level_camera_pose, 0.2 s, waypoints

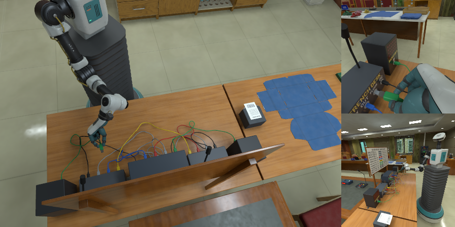R -262 1044 338, 21 77 -60, -94 -1 -33, 4, tips 16 33 125, 16 59 126, 7 46 62, -10 43 55, -22 42 51. Base. Camera 1231, 7 89 45, 100 -8 0
R435761335521577440406499467004t500500500i500500500m500500500r500500500l500500500 B500500500

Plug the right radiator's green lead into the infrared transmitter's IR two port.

R435760333516577438403499475000t502516495i503482493m500499500r500499501
